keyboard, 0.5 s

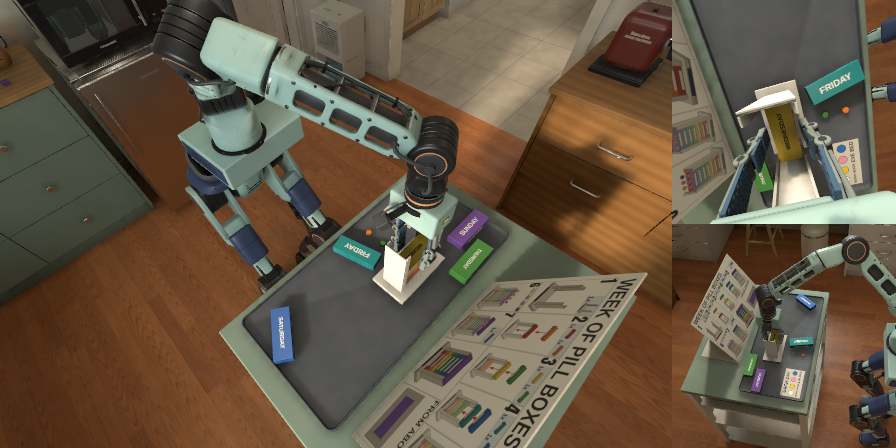R 104 624 359, -1 100 -1, -70 0 71, 53. Camera 717, -7 82 57, 100 9 0

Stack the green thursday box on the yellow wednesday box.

> d22 r82 w3 z6
